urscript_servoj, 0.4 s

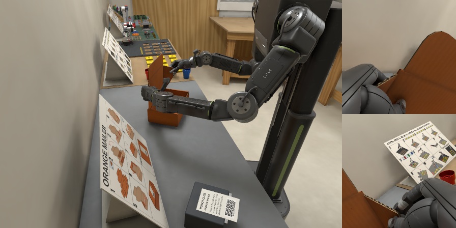R joints -10 -1 -2 116 7 -35 65, 518 -143 968, 63 65 -41, 72 -69 2, 0, tips 14 35 104, 18 45 105, 4 45 105, -10 43 100, -23 41 92. L joints 32 28 -40 72 116 -35 -3, 588 59 973, -11 -95 -31, -99 12 -4, 0, tips 14 -41 98, 13 -52 105, 2 -53 105, -11 -54 101, -23 -56 92. Torso joints 823. Base. Camera 428 978 1463, 7 -82 -57, -100 -8 -1
servoj([-0.1804, -0.0186, -0.0364, 2.0290, 0.1210, -0.6094, 1.1430]) # right
rq_move(255) # right
set_thumb([0.014, 0.035, 0.104]) # right
set_index([0.018, 0.045, 0.105]) # right
set_middle([0.004, 0.045, 0.105]) # right
set_ring([-0.010, 0.043, 0.100]) # right
set_little([-0.023, 0.041, 0.092]) # right
servoj([0.5665, 0.4910, -0.7068, 1.2579, 2.0205, -0.6124, -0.0588]) # left
rq_move(255) # left
set_thumb([0.014, -0.041, 0.098]) # left
set_index([0.013, -0.052, 0.105]) # left
set_middle([0.002, -0.053, 0.105]) # left
set_ring([-0.011, -0.054, 0.101]) # left
set_little([-0.023, -0.056, 0.092]) # left
set_torso([0.823])
set_base([0.000, 0.000, 0.0000])

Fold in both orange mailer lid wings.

servoj([-0.1747, -0.0148, -0.0417, 2.0178, 0.1273, -0.6081, 1.1415]) # right
set_thumb([0.014, 0.064, 0.088]) # right
set_index([0.016, 0.028, 0.097]) # right
set_middle([0.004, 0.036, 0.101]) # right
set_ring([-0.010, 0.041, 0.100]) # right
servoj([0.5723, 0.4762, -0.7140, 1.2318, 2.0202, -0.6324, -0.0677]) # left
set_thumb([0.013, -0.046, 0.097]) # left
set_index([0.017, -0.031, 0.096]) # left
set_middle([0.003, -0.042, 0.100]) # left
set_ring([-0.010, -0.049, 0.099]) # left
set_little([-0.023, -0.054, 0.092]) # left
set_base([0.000, 0.000, -0.0002])
